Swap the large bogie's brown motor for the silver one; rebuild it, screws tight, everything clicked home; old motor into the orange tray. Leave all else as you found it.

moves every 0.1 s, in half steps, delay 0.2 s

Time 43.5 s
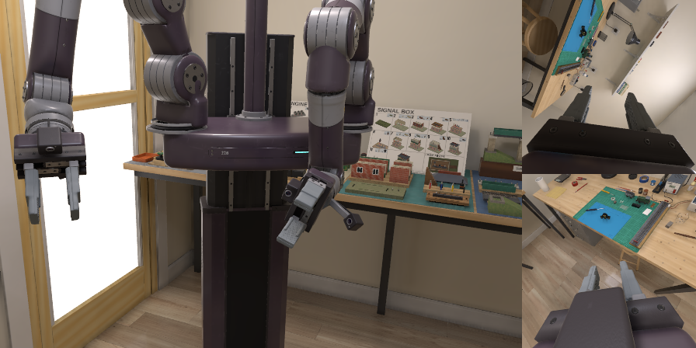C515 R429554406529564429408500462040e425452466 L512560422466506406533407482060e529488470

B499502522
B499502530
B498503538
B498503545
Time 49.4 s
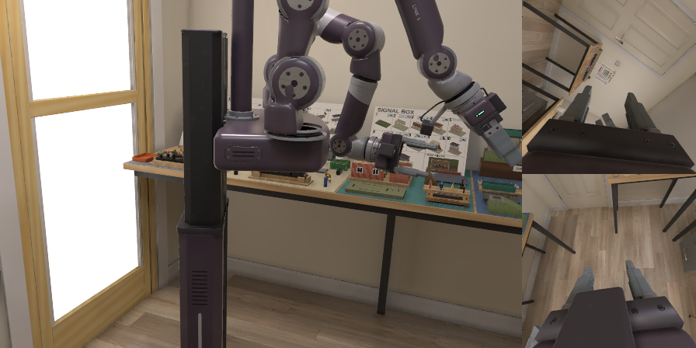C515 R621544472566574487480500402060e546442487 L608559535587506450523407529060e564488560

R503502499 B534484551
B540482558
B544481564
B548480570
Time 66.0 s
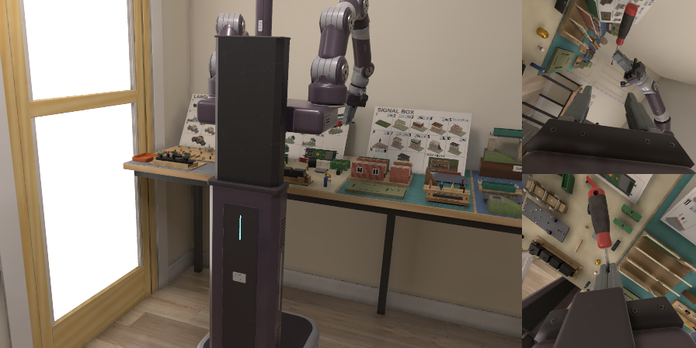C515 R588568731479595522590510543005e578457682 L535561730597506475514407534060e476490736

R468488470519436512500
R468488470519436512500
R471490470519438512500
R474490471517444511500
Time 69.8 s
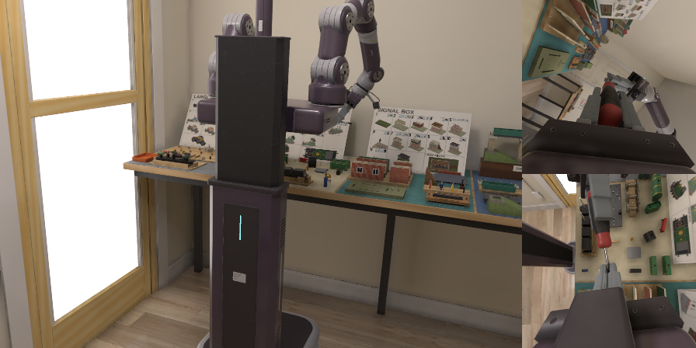C515 R576564719447584513525500597005e582460677 L558561724596507474516407534031e496489730

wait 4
L498500499
hold
hold
hold
B498504501
B493514504
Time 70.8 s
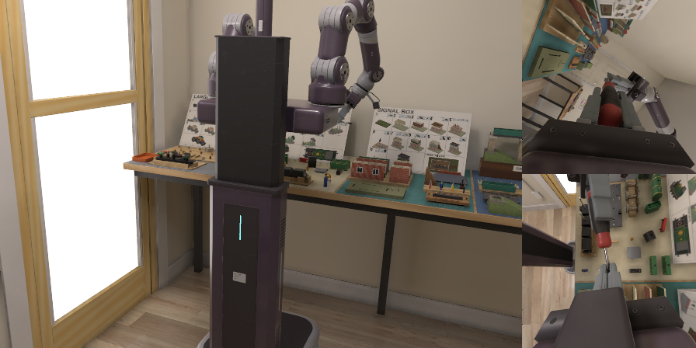C515 R576564719447584514525500597005e582460677 L558561724596507474516407534031e496489730

L494498499 B485528507
B479540510
B475547512
B475547513
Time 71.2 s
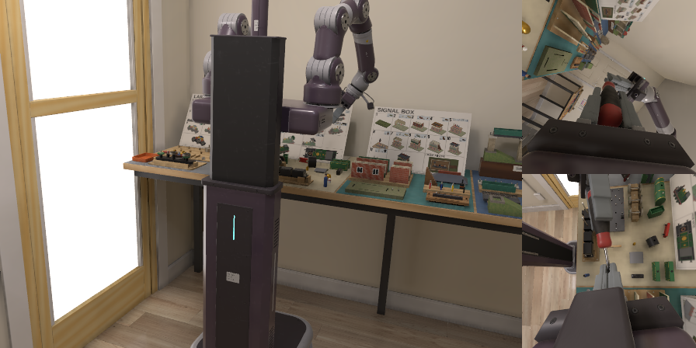C515 R568565719446583513524500597005e575460677 L549561724597508475516407534031e488489730

B477542511
B483531508
B492516504
B499508503
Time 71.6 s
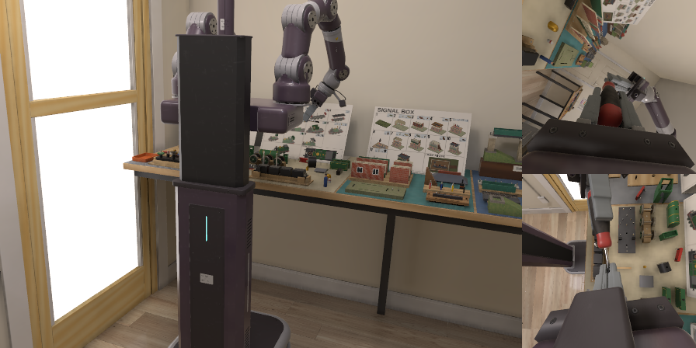C515 R541564719447584511520500598005e553460678 L523561724597506478514407535031e464489727

B502512506
B503524511
B505536516
B506546521
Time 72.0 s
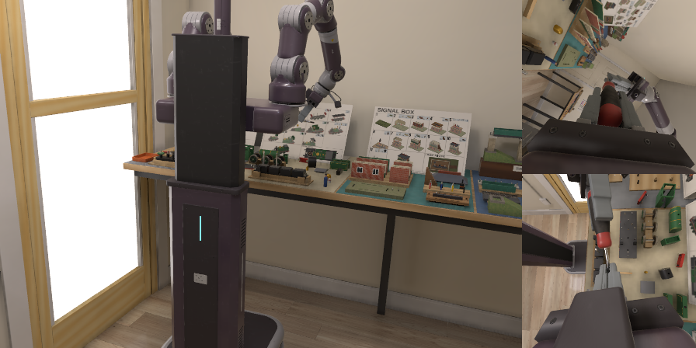C515 R538565721446583510519500598005e546460679 L519561725598508480515407535031e457489727

B506554525
B507561527
B507565529
B507567530
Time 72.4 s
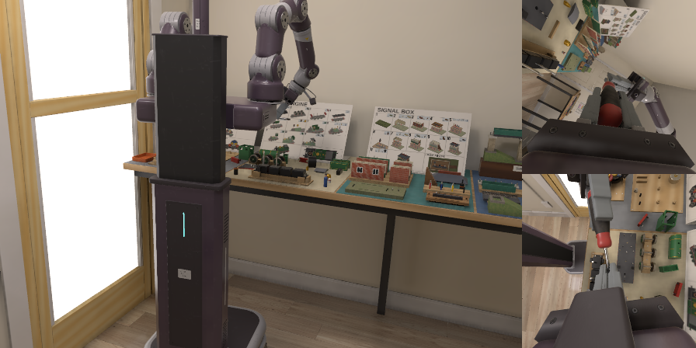C515 R512564734446584507512500599005e527460691 L493561737599507486511407536031e435489734

B507567530
B508564529
B507559527
B506553524
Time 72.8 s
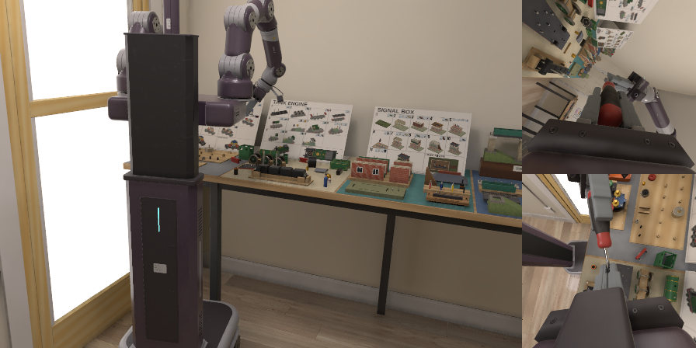C515 R479564749445584502504500600005e497460708 L460561750600507495508407536031e402489742

B505544520
B504534516
B503522511
B502511505
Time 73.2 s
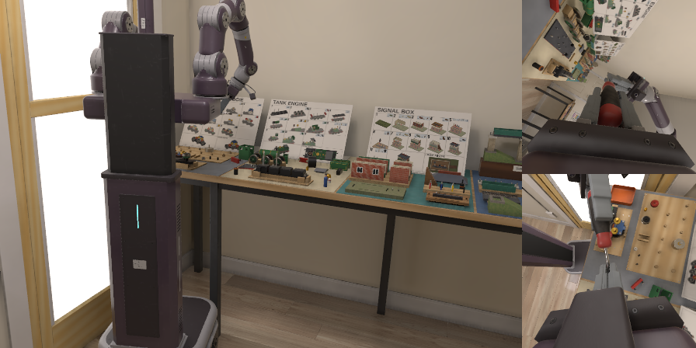C515 R452564759446584498497500600005e472460719 L433561759600507501506407537031e375489746

hold
hold
hold
hold
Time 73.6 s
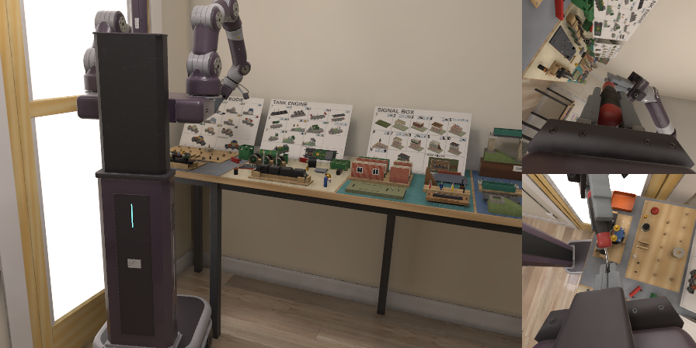C515 R447564760445584498496500600005e465460722 L428561760600507503505407537031e367489747

hold
R496498498500500500527
hold
hold
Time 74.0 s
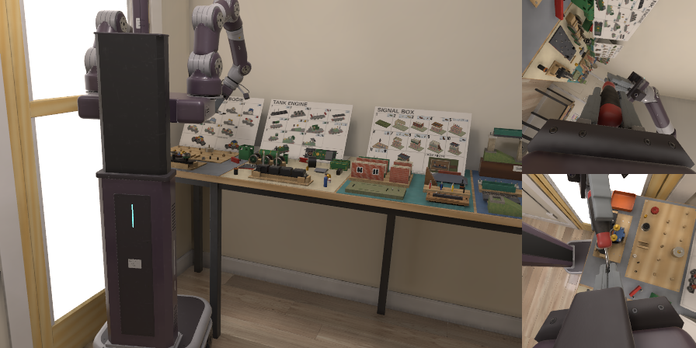C515 R447564760445584498496500600010e465460722 L428561760600507503505407537031e367489747

hold
R503494499
R510482498 L499498497
R521468497500500500540
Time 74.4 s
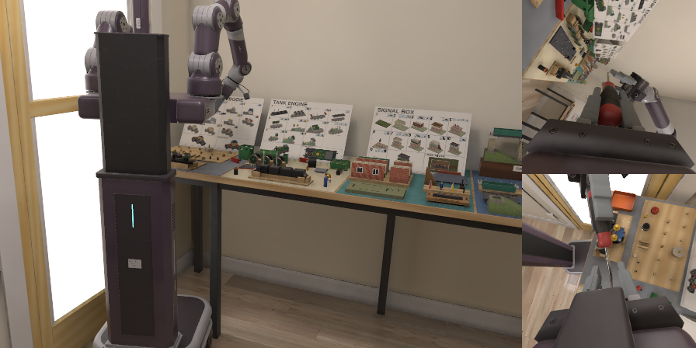C515 R448564760445584498496500600032e465460722 L428561760600507503506407537031e367489747

R538460499500500500540
R549458500500500500540
R561476499500500500522 L499500502502494505500
R577508498499502497500 L498502508503484517500
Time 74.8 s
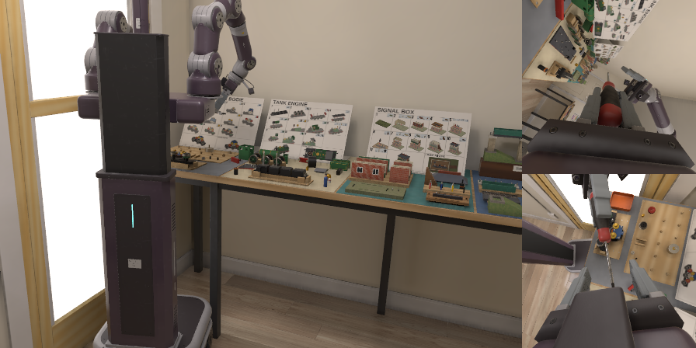C515 R454557760445584498496500600085e467457720 L428561760600507503506407537031e367489747

R566546497497510492500 L496504516504472531500
R527580496497528483500 L494508521506460546500
R490600493496538478500 L490508524509452554500
R473604491495540475500 L484508523510450556500
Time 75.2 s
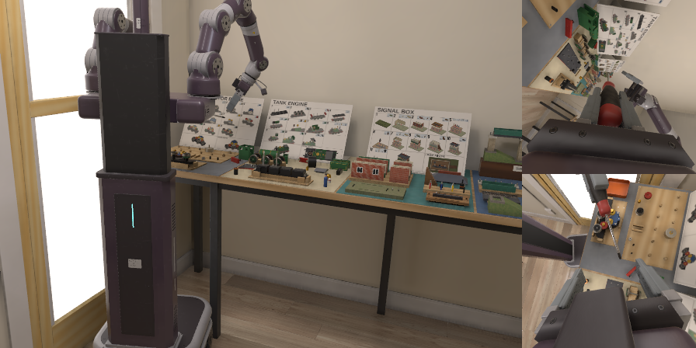C515 R467562761448585500502501600094e476456724 L428562763596523518515408537031e368483744

R464600491495538475500 L481508524510450556500
R459598493495536475500 L480506526509448554500
R446586491496528480500 L485502517520472555500
R427566490499516488500e444540535 L491498509538518557500e515484470
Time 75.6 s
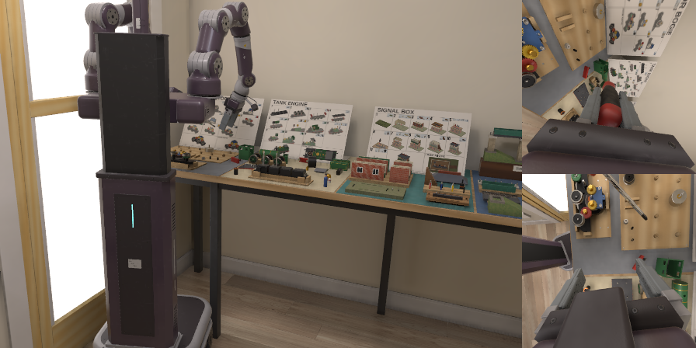C515 R461583760464593509529503596094e473464729 L425564769567554551537416540031e377467728

R424544491e445532520 L495498506537546559500e504486496
R441526493e457524501 L495500506521546556500
R464512495e472516488 L492506503492532552500
R484502496e488506492 L491506500464514549500e499480502
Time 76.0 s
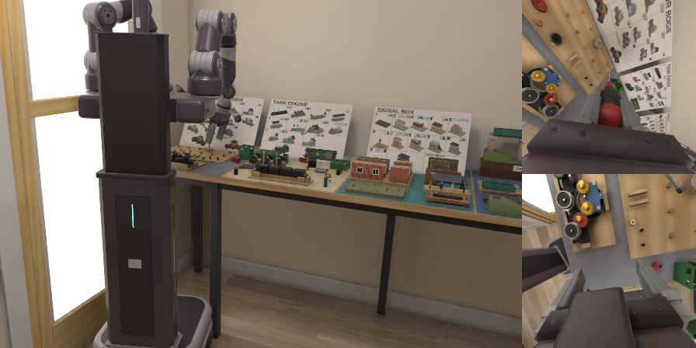C515 R448597758472595510539501592094e463473736 L423565771549565558572432515030e381462720

L491506496447504547500
L489502495443498547500
L487500495452516546500
R498500499 L489500499469548540500
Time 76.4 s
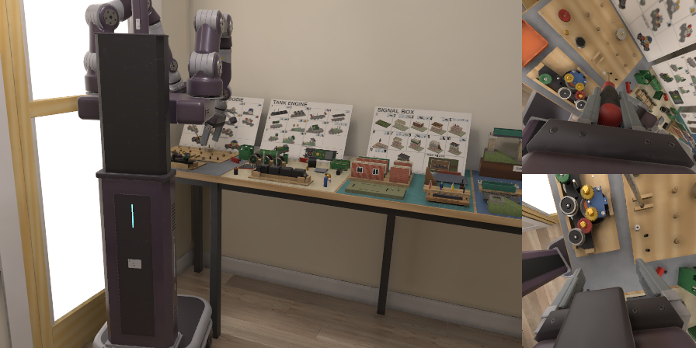C515 R445597758472595511539501592094e459475734 L422567771526591532592466520030e381457721

L492504498478572531500
L492508498481576524500
L494514499486558515500
L497524501493528505500
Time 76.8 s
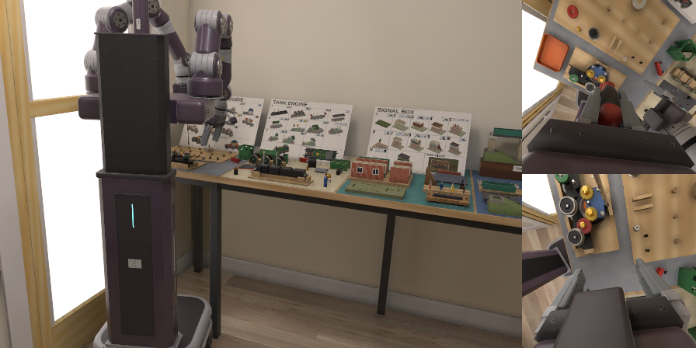C515 R445598758472595511539501592094e459475734 L420568771505600505599496488030e386460729

L497526501
hold
hold
hold
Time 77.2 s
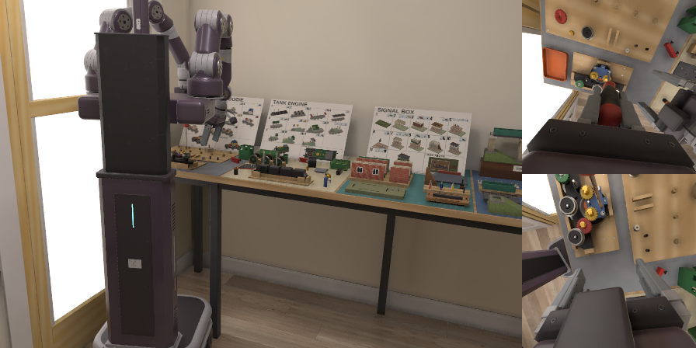C515 R445598758472595511539501592094e459475734 L419572771500600499595499469030e390464734

hold
L501508498
L501518498
L499522497
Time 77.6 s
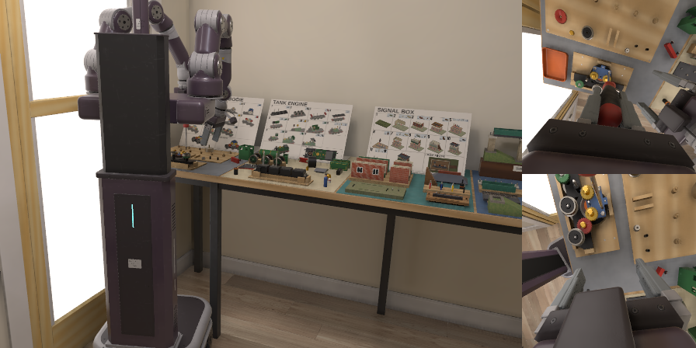C515 R445597758472595511539501592094e459475734 L419572771501600500595499469030e389465734

L498518499500492500500
L497514496502452501500
L496514498502408501500
L496514498500386500500
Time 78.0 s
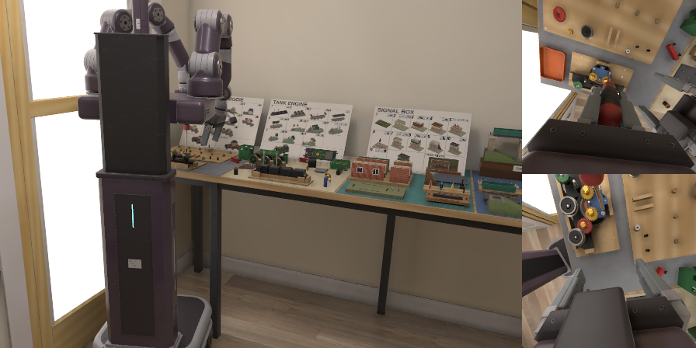C515 R445597758472595511539501592094e459475734 L420575771500600499597500475030e391467735

L496514498500380500500
L496514498502378501500
L496514498502380501500
L496514498502380501500
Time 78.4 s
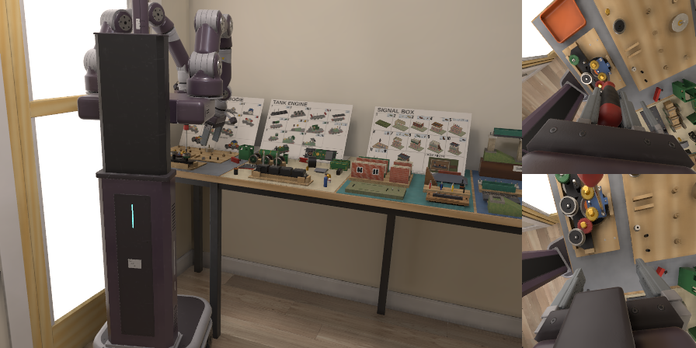C515 R445598758472595511539501592094e459475734 L420575771501600500584500554030e391467735

L496514498502380501500
L496514500502378501500
L494514499502378501500
L494514499502380501500
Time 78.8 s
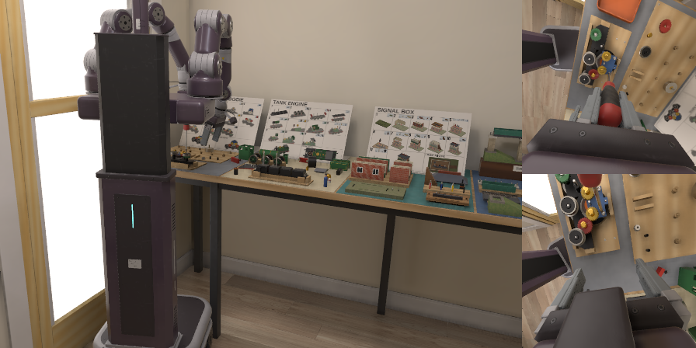C515 R445597758472595511539501592094e459475734 L420575771500600500513500599030e391466735

L495514497501380503500
L495514497501380503500
L495514497501378503500
L495514497501378503500
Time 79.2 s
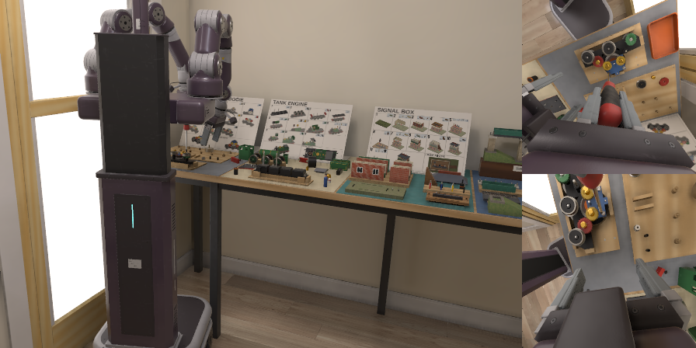C515 R445597758472595511539501592094e459475734 L420575771500600500432500574030e391466735

L495514497501380503500
Re501500498 L493514496501380503500e508500511
L493514496499380502500
L493514496499380502500
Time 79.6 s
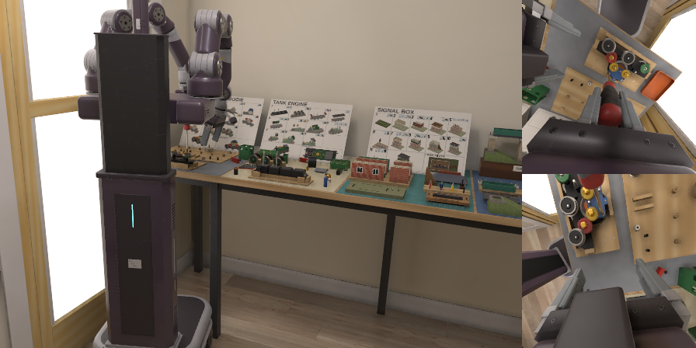C515 R445598758472595511539501592094e459475734 L420575772500600500400500495030e391467735

L496512496499380502500
L496512496501378503500
L496514496501378503500
L496514496500380500500
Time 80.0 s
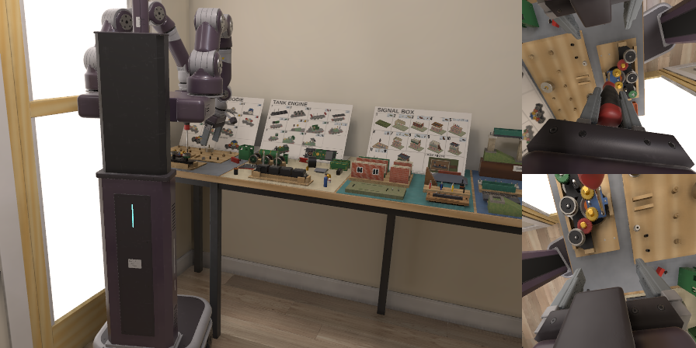C515 R445598758472595511539501592094e459475734 L420575772500600500439500420030e391466736

L496512496500380500500
L496512496499380502500
L496510496499388502500
L496504496
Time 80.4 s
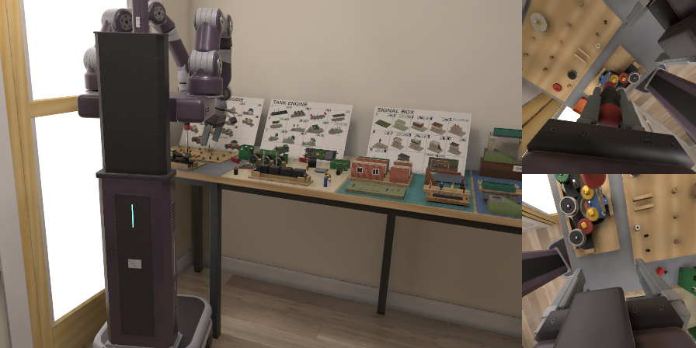C515 R445597758472595511539501592094e459475734 L420575772500600500522500402030e391466736

L496496496500496500500
L496494496500556500500
L499496497500596500500
L499496497500614500500
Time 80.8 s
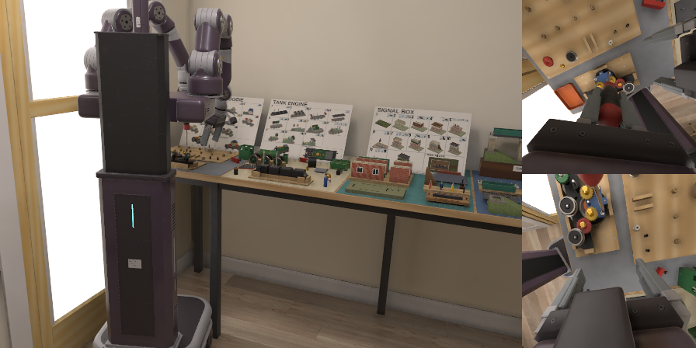C515 R445598758472595511539501592094e459475734 L420575771500600500550500413030e391465736

L499496497498618499500
L496498498498618499500
L496500498498616499500
L498500499498616499500
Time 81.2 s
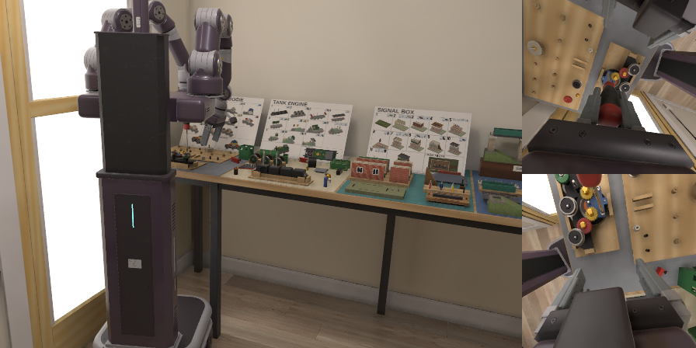C515 R445597758472595511539501592094e459475734 L420574771500600500469500405030e391465735

L499498497498618499500
L499498497501618498500
L499498497501618498500
L498498499498618499500
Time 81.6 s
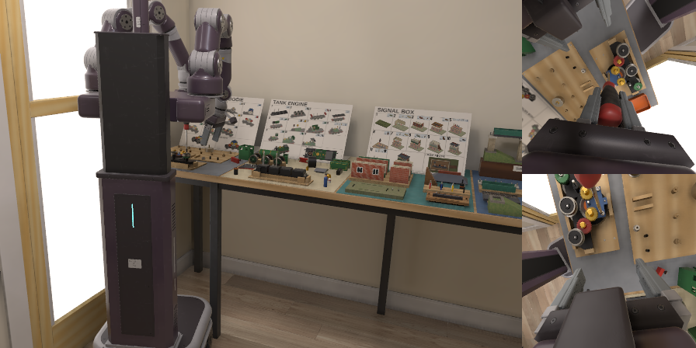C515 R445597758472595511539501592094e459475734 L420575771499600500408499461030e391465735

L496498498498618499500
L498498499500618500500
L498498499500618500500
L499498497500618500500
